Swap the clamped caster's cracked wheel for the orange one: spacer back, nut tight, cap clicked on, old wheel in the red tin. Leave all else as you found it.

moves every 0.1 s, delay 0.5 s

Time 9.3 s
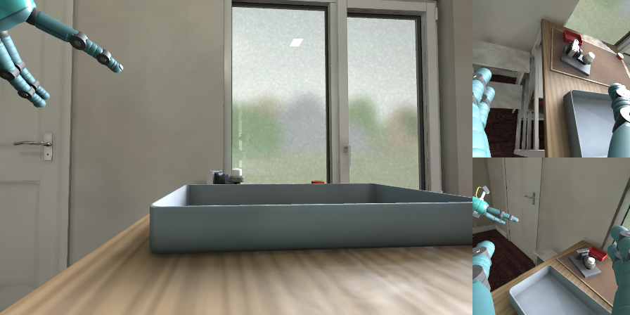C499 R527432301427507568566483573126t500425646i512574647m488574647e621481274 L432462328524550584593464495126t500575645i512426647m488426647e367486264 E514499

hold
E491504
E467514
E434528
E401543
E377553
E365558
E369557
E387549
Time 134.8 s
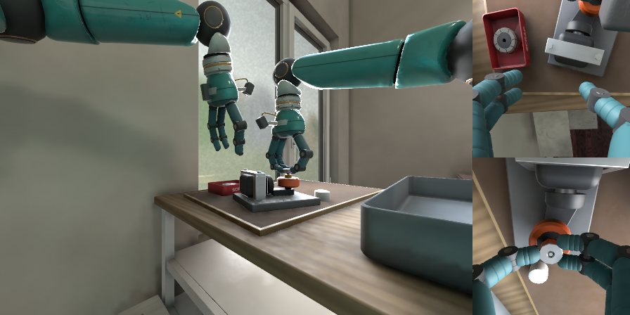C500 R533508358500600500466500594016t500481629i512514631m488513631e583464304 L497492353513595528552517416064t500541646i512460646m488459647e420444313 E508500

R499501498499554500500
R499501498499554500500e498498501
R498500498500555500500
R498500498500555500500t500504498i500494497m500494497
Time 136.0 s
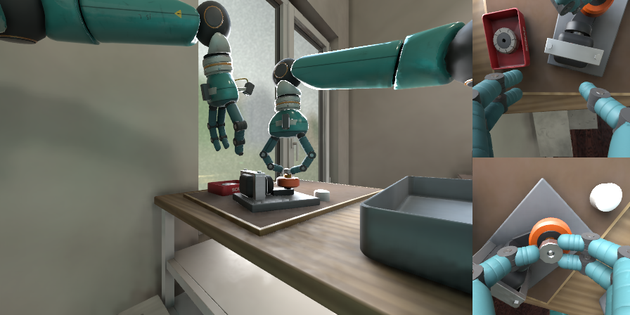C500 R533508358500600500592500461018t500480630i512515631m488514632e583465304 L497491353513595528552517416064t500541646i512460646m488459647e420444313 E508500

R501500499500444500500t500501500i500501500
R501501500499444500500i500499500m500499500
R501500500499444500500e502498499
R500500500500444500500m500499500
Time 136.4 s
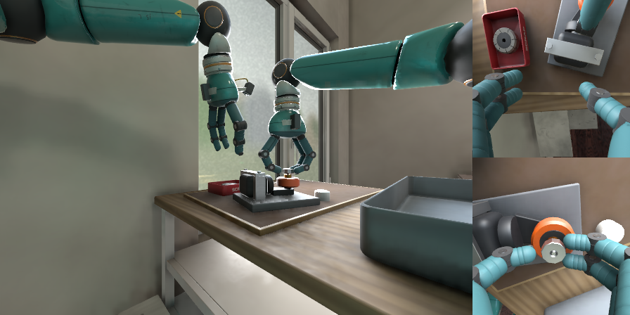C500 R533509357500600500594500534029t500475630i512522631m488521631e583465304 L497491353513595528552517416064t500541646i512460646m488459647e420444313 E508500

R501500500500444500500
R500500500500444500500
R500501500499444500500e499500500
R500500500499443500500
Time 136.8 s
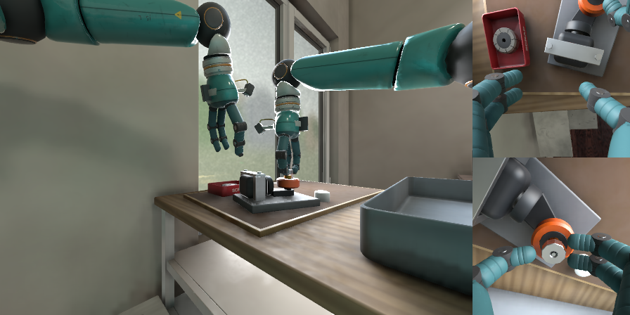C500 R533509357500600500538500593031t500476630i512524631m488524631e583465304 L497492353513595528552517416064t500541646i512460646m488459647e420444313 E508500

R501500500499444500500
R501501500500444500500e500499501
R500500501500444500500
R500500501500444500500
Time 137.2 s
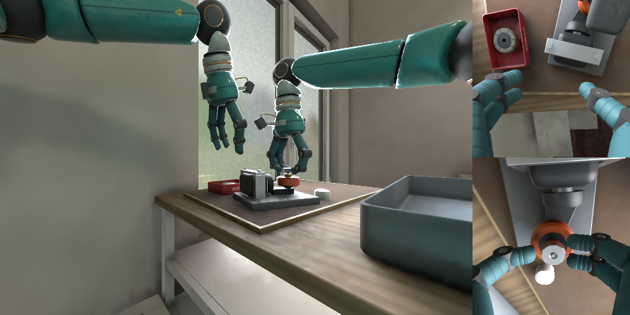C500 R533508357500600500457500590030t500476630i512523631m488523631e583464304 L497491353513595528552517416064t500541646i512460646m488459647e420444313 E508500

R500500501499444500500
R500500501499444500500e500498499
R500501500500444500500
R500500500500444500500
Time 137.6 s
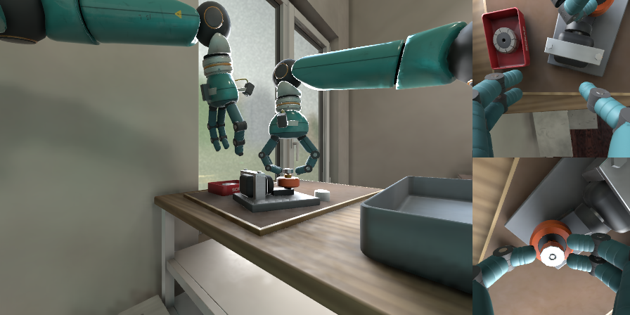C500 R534509357500600500404500528030t500476630i512523631m488523631e583464304 L497492353513595528552517416064t500541646i512460646m488459647e420444313 E508500

R499500500500444500500
R499500501499444500500e498498500
R500501500499444500500
R499500500500444500500t500504500i500496500m500496500
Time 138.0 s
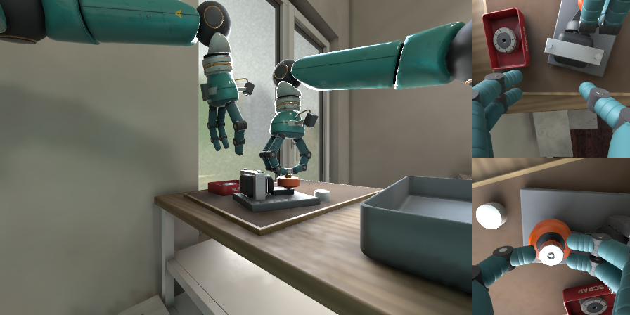C500 R533509358500600500415500447030t500476630i512523631m488523631e583464304 L497491353513595528552517416064t500541646i512460646m488459647e420444313 E508500

R499501500500444500500i500495500m500495500
R499500500500448500500t500504500i500495500m500495500e500498500
R500500500500467500500t500503500i500495500m500495500
R500499500500488500500t500503500i500495500m500495500
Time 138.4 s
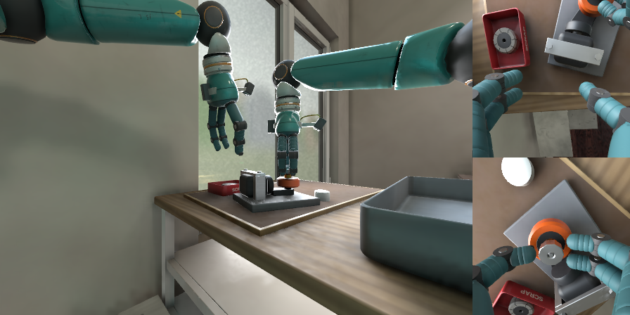C500 R533509358500600500482500402030t500476630i512523631m488523631e583465304 L497492353513595528552517416064t500541646i512460646m488459647e420444313 E508500

R500500500t500503500i500495500m500495500
Rt500498499i500500499m500495500
R500500500500504500500t500500499i500499499m500499500
R500500500500523500500t500503497i500497498m500498498
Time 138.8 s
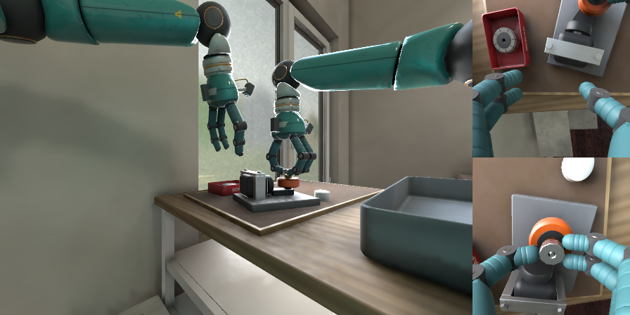C500 R533509358500600500556500417021t500480630i512518631m488518631e583464304 L497492353513595528552517416064t500541646i512460646m488459647e420444313 E508500

R500500500500544500500t500506497i500495498m500498498
R500500500500554500500t500505498
R500500500501556500500m500497499e502498499
R501500500501556500500t500505498i500496498m500496498
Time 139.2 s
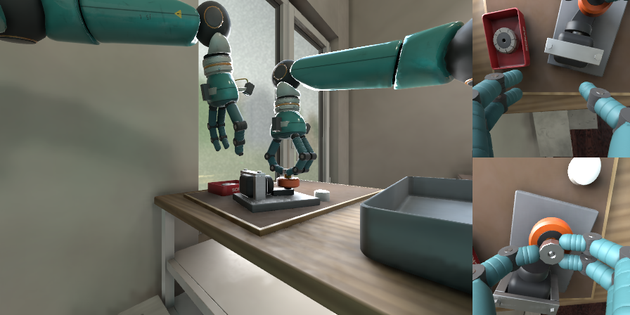C500 R533509358500600500559500419018t500480630i512516631m488514631e583464304 L497491353513595528552517416064t500541646i512460646m488459647e420444313 E508500

R501499500500556500500t500506497i500495498
R501500499500556500500m500495498
R501500499500557500500t500507497i500495498e502498499
R501499499500556500500
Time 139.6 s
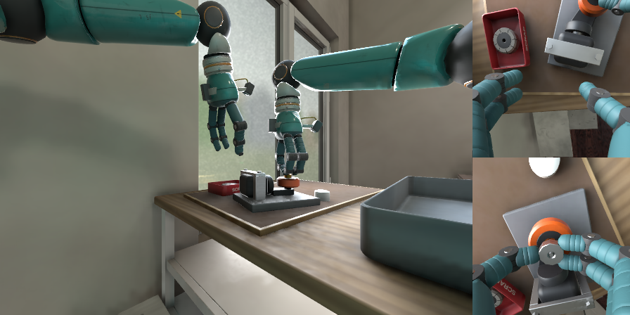C500 R533509358500600500499500400016t500481629i512515630m488514630e583465304 L497492353513595528552517416064t500541646i512460646m488459647e420444313 E508500

R501499499500556500500
R500500498500556500500
R500500498501556500500
R500499498500556500500e502498499
